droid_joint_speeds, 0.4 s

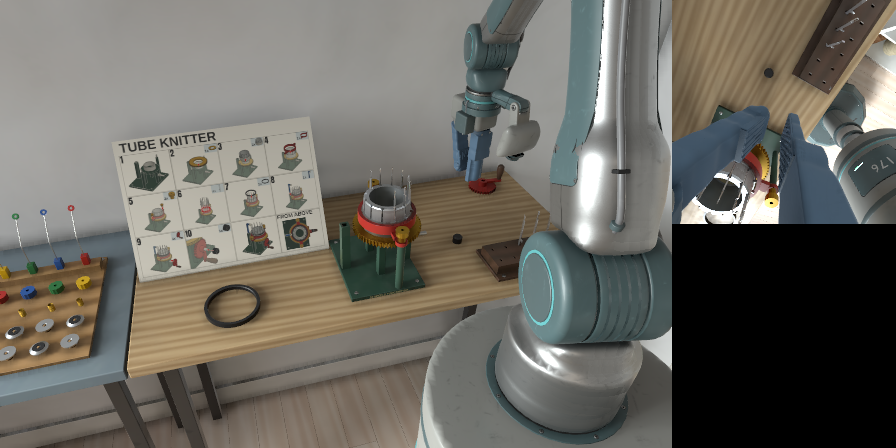R joints -4 19 118 -1 43 -114, 485 30 216, -1 -1 -100, -88 -47 1, 17. Torso joints 187. Base. Camera -370 258 727, 80 4 -60, 3 -100 -3

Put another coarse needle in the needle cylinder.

[0.56, 0.16, 0.02, 0.03, -0.17, -0.20, 0.81, 0.000, 0.000, 0.000, 0.000]
